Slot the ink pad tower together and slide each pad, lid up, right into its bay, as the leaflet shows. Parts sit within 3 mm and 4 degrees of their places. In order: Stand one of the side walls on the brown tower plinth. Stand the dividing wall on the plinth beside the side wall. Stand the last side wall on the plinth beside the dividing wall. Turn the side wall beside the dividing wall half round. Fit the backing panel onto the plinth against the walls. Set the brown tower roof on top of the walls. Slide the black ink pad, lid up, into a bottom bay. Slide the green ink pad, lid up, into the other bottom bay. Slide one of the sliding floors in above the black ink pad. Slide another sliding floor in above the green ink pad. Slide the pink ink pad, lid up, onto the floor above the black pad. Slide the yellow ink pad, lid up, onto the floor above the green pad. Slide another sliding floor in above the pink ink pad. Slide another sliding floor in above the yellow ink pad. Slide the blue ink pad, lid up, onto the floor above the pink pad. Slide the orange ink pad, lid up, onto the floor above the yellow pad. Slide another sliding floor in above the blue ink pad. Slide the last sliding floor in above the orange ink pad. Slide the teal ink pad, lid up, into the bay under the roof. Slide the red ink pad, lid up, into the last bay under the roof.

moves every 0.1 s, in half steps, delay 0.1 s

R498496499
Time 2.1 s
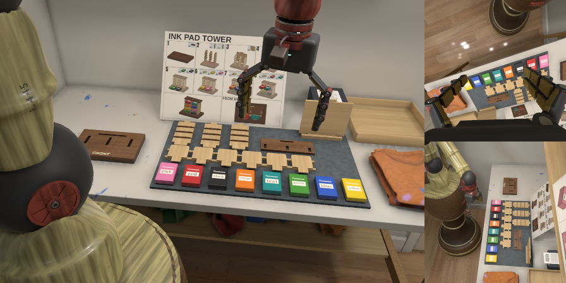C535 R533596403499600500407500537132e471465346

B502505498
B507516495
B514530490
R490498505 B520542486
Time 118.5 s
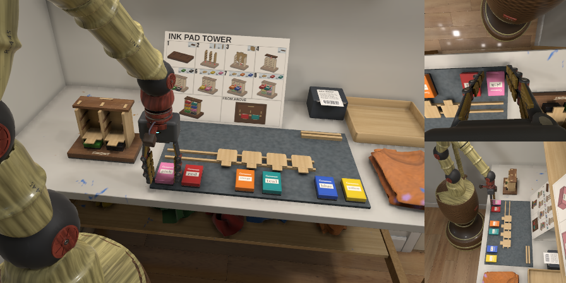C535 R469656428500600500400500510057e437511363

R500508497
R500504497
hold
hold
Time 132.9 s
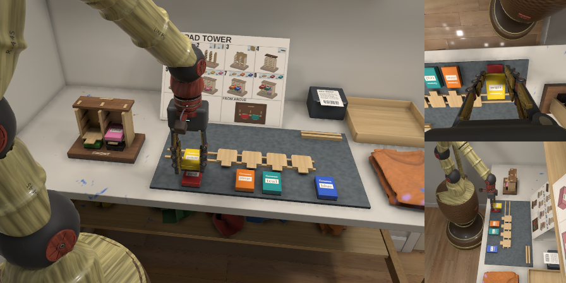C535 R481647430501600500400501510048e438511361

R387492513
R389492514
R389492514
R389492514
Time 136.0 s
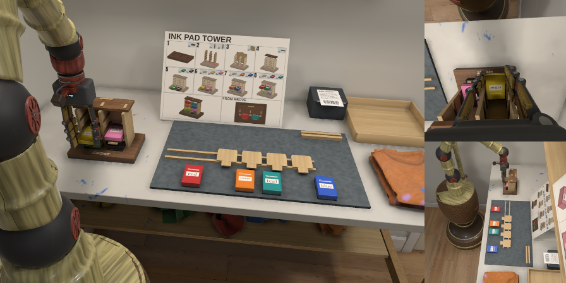C535 R411648457500600499400500510048e425513375

R502496513503500500510
R503496503500500500506
hold
R501498498
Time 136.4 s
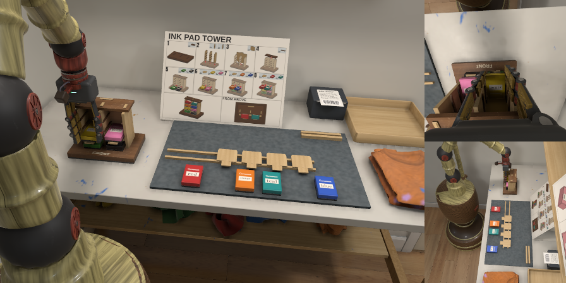C535 R411648461500600499400500510048e425514378

hold
hold
hold
hold
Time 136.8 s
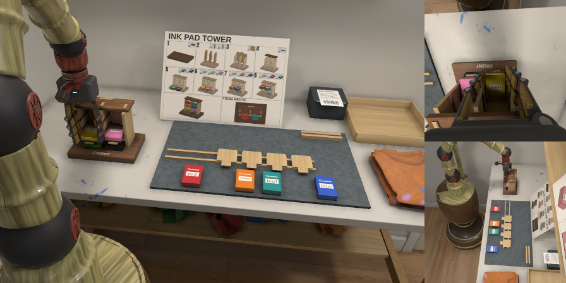C535 R411648461500600499400500510054e425514379

R499496486
R498498472
R497498458
R503498454
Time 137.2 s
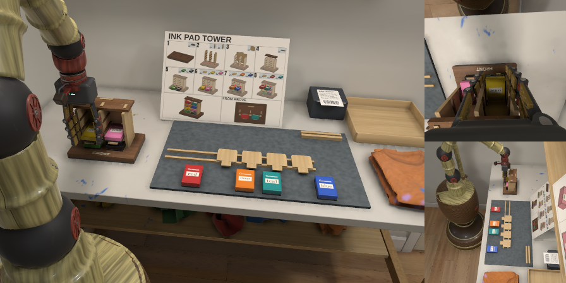C535 R411648457500600499400500510054e425514377

R520504465
R538510481502500501500
R539510492
R528504498
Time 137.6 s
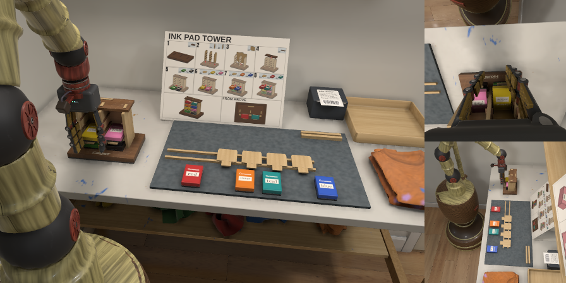C535 R417650451499600500400499510054e427513372

R514500505
R506498511
R502498515
R502498513
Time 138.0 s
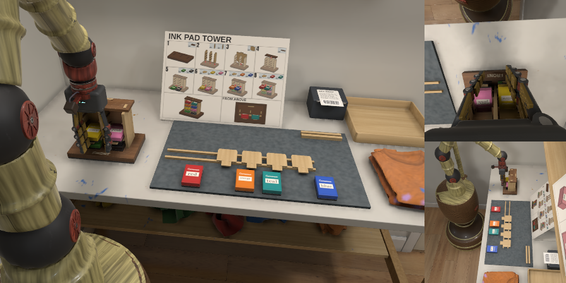C535 R419650454500600500400500510054e427513374

R502498507
hold
hold
hold
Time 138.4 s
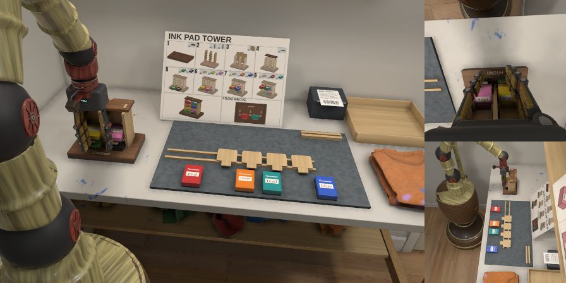C535 R419651455500600500400500510054e427513375

hold
R501492487
R500488476500500500484
R512484468503500500500
R529484470504500498500
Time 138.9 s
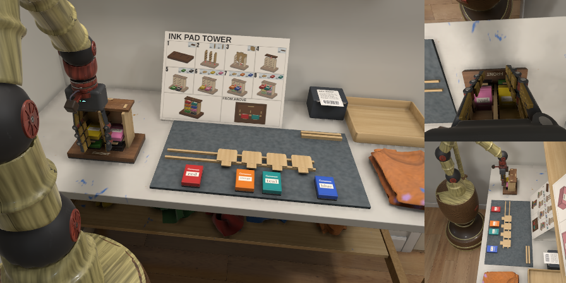C535 R419650452500600500400500510054e427512370

R558490479508500499500
R583496490510500498500
R600500495513500498500
R606496498514500496500
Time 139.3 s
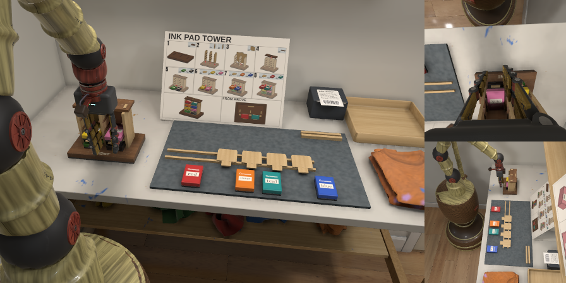C535 R432648449500600506400499509038e430511363

R607496496515500498500
R609496497517500496500
R610498496515502495500
R610500496515502495500
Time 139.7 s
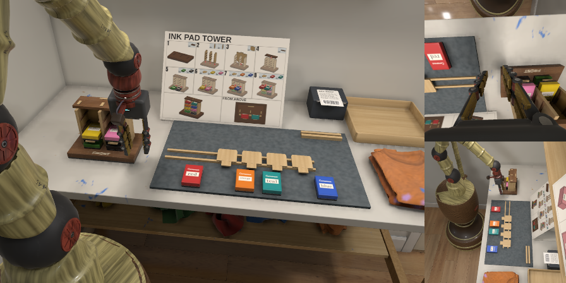C535 R451648449500599516400498509038e432511360

R612498497515500495500
R612498497515500495500
R612498497515500495500
R612498497514500496500
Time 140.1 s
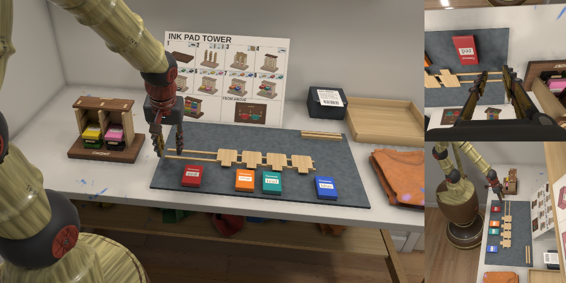C535 R474649449501596527400499509038e436512361

R610498496514500496500
R609498497515502495500
R602498496514502496500
R589498496513500498500
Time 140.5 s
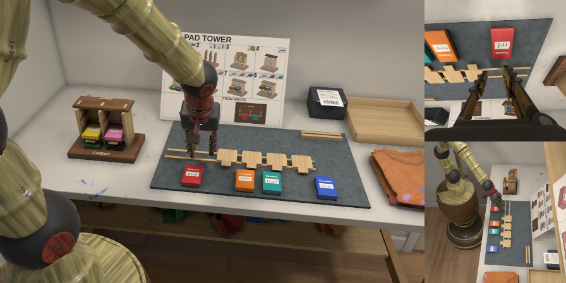C535 R496649449503593537400499509038e443515363

R564504497510500498500
R538510499505502497500
R517510499
R506506500
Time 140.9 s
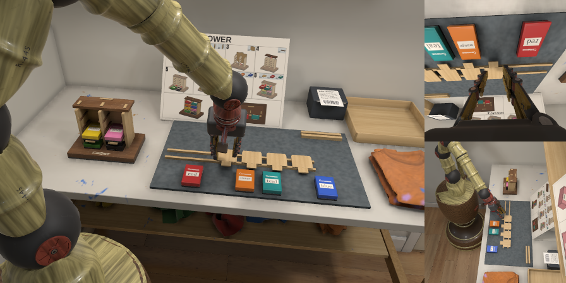C535 R510650449503590543400499509038e450518366

R500500500501500498500
R498498499
hold
hold
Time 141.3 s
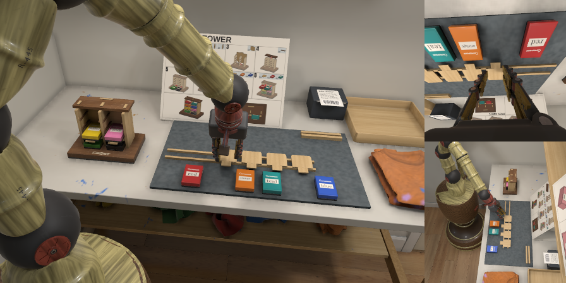C535 R511651449504590544400499510038e450519366

hold
hold
R497496500
R496498499
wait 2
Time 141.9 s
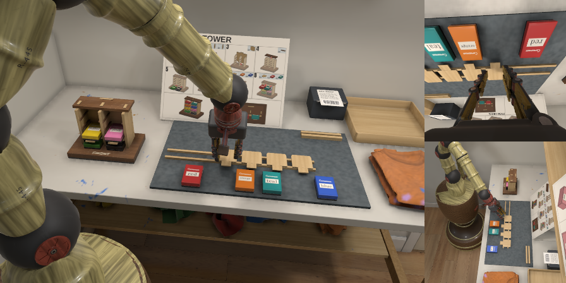C535 R511652449504590544400500510038e450519366

hold
R500508500
R500518500
R500524500
R500522497
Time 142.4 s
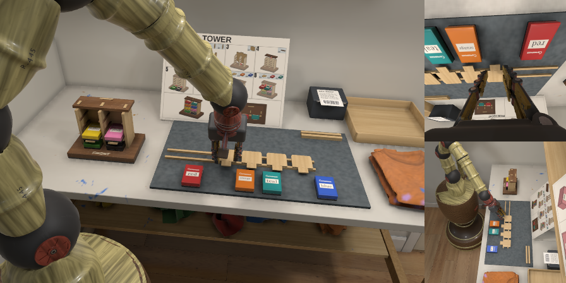C535 R511654449504590544400499510038e451520367

R500516497
R498506499
hold
hold
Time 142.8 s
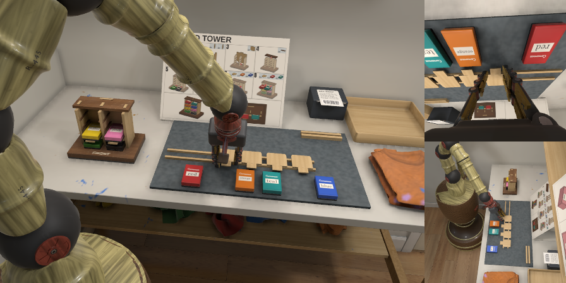C535 R511657449504590544400500510038e453521368

R498498499500498500478
hold
R500498497
hold
hold
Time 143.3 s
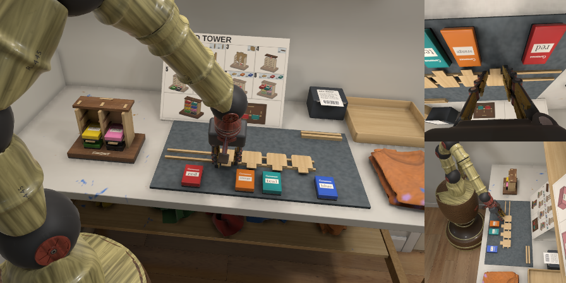C535 R511658449503590544400500509037e453522369

hold
hold
hold
hold
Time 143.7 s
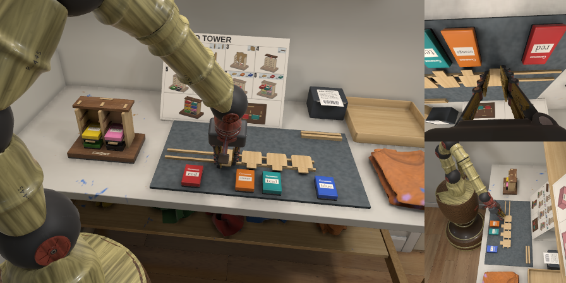C535 R511658449503590544400499509027e453522369

hold
hold
hold
R498486499
R497474497
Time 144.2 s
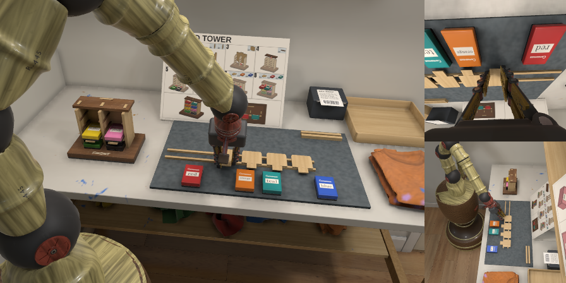C535 R511658449503590544400499509026e453522369

R487464497
R473462495
R446468492
R420478488
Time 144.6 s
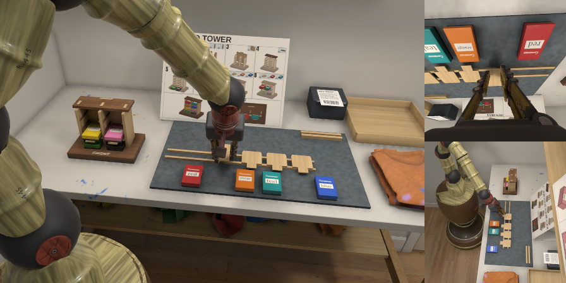C535 R509652449504590544400500509026e449519365

R401482485
R394482484
R391482484
R391482484
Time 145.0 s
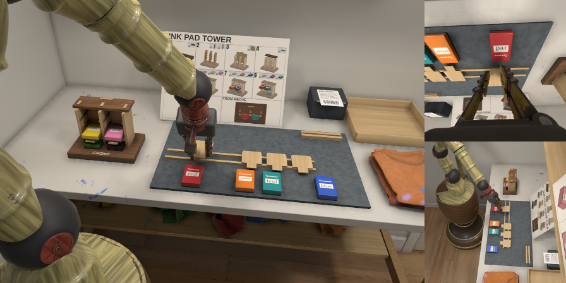C535 R487648445505590544400501509026e433514353

R391482484
R393482483500500503500
R393482483
R391480484
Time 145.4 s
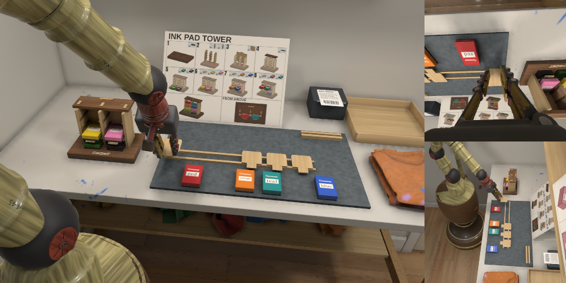C535 R465644442505590544401501510026e426511341

R391480484
R391482484
R401482485
R411484489
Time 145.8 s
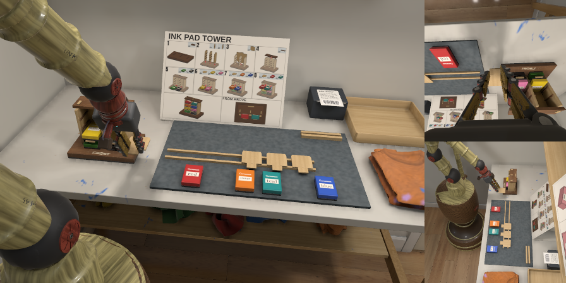C535 R445641439505590544401501510026e426510332

R428492506
R442500524
R461504532
R476504530
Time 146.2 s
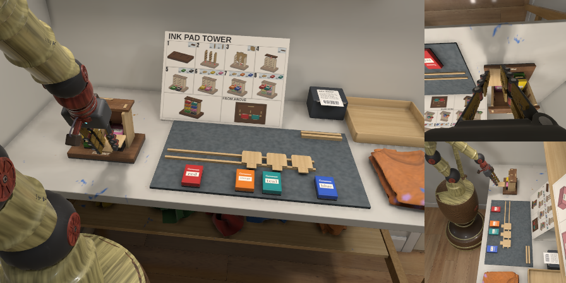C535 R430640440505590543400501510026e430510331

R490502518
R496498507
hold
hold
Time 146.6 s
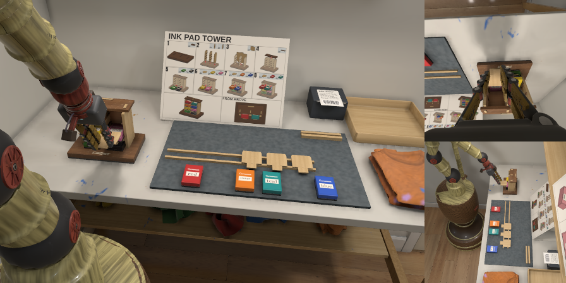C535 R427641445504590543400500509026e430509336

R501498498
hold
hold
hold
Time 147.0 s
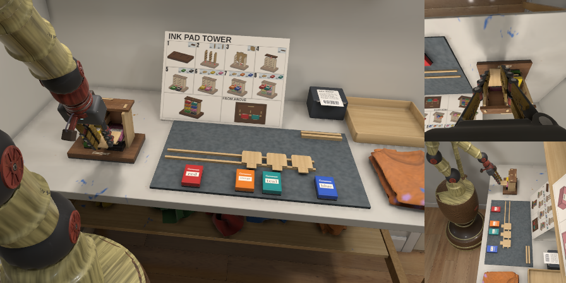C535 R427641445504590543400500509026e430509336

hold
R503498497
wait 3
R502496504500502500500
R502496513
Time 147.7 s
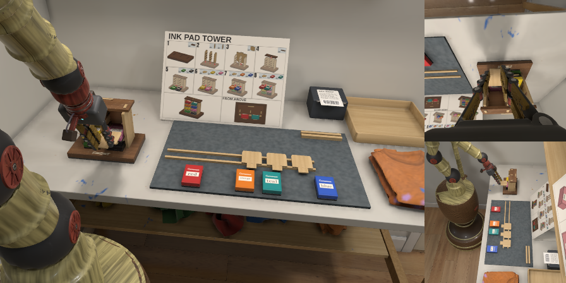C535 R427641445504590543400500509026e430509336

R504498520
R504498522
R505496531
R505496537
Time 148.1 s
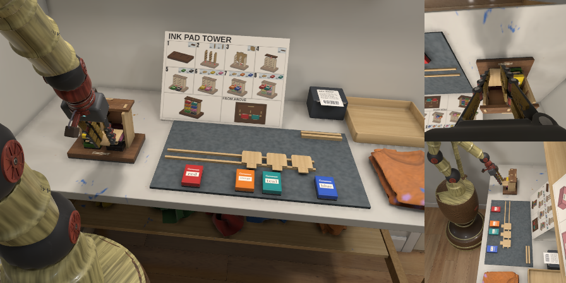C535 R427641449504590543401500510026e430509341

R505498539
R506498535
R503498524
R502496513501500498510
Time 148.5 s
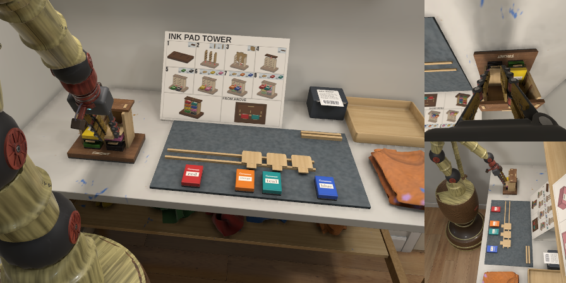C535 R428642457504590543401500510026e429509349

R502496504500500500508
hold
hold
hold
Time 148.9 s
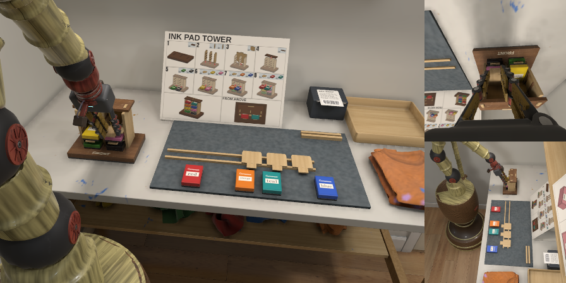C535 R428641459504590542401500510034e429509351

hold
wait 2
R499494486
R500490470
R500486449
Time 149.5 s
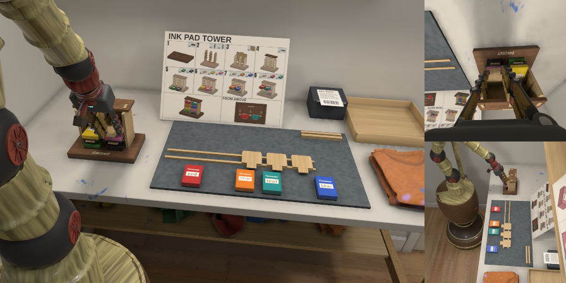C535 R428641458504590542401500510034e429509351

R503484439501500498504
R524488449
R548494470500500500500
R577504488
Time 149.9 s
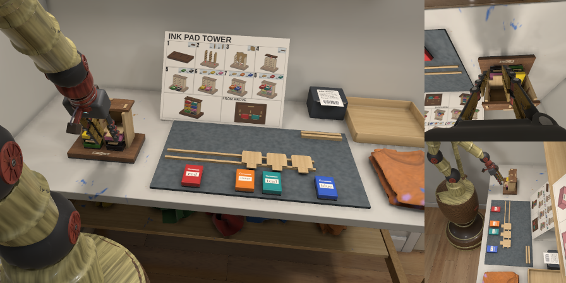C535 R431639447505590544401501510038e429509337

R599508497
R613510496
R617508497
R619508495
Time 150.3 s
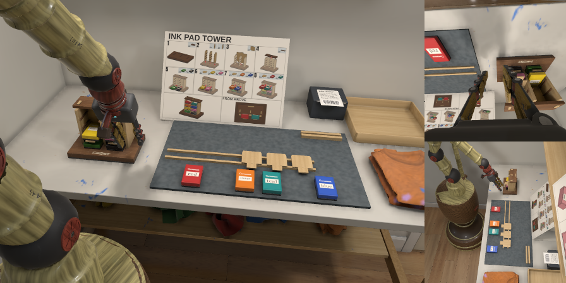C535 R448641447504590543400499510038e428509341

R619508495
R616510495
R616510495
R616510495
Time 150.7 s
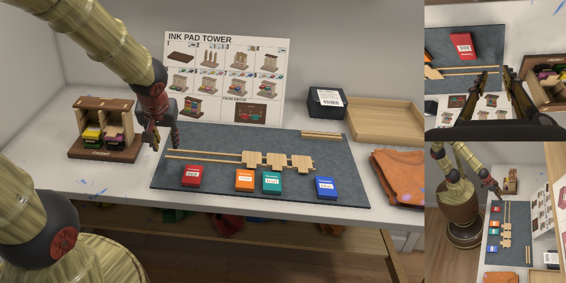C535 R472643447503590543400499510038e430511349

R617510497
R616508498
R615508497
R615510497
